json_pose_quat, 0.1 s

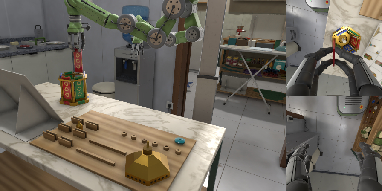R 451 -284 1001, 0 0 -100, 0 100 0, 126, tips 18 -74 147, 18 74 147, -18 74 147, -18 -74 147. L 601 281 1108, 0 -1 -100, -3 100 -1, 0, tips 19 6 146, 18 -9 146, -18 -9 146, -18 7 146. Base. Camera -161 1339 1315, 30 -89 -35, -94 -33 3
{"right": {"position": [0.451, -0.284, 1.001], "rotation": [0.001, 0.000, -1.000, 0.000], "gripper": 0.126, "thumb": [0.018, -0.074, 0.147], "index": [0.018, 0.074, 0.147], "middle": [-0.018, 0.074, 0.147], "ring": [-0.018, -0.074, 0.147]}, "left": {"position": [0.601, 0.281, 1.108], "rotation": [0.002, -0.016, 1.000, -0.007], "gripper": 0.000, "thumb": [0.019, 0.006, 0.146], "index": [0.018, -0.009, 0.146], "middle": [-0.018, -0.009, 0.146], "ring": [-0.018, 0.007, 0.146]}, "base": [0.000, 0.000, 0.000]}

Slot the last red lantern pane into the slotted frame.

{"right": {"position": [0.452, -0.284, 1.001]}, "left": {"position": [0.601, 0.282, 1.097], "rotation": [-0.003, -0.016, 1.000, -0.006], "thumb": [0.019, -0.008, 0.139], "index": [0.017, 0.013, 0.134], "middle": [-0.019, 0.012, 0.135], "ring": [-0.019, -0.014, 0.135]}}
